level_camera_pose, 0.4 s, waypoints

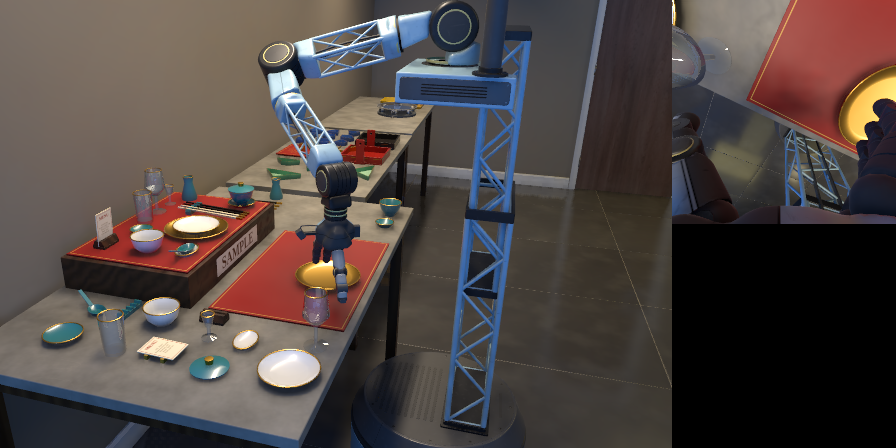R 6 711 1408, -1 100 0, -18 -1 98, 152, tips 0 -116 160, 30 113 163, 0 114 163, -30 114 163. Base. Camera 826, 1 37 93, 100 -2 0
R502678602499600500482499598152t500500500i500500500m500500500r500500500 B500500500

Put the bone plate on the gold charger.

R491671566499600500452499588152i500501499r500500501
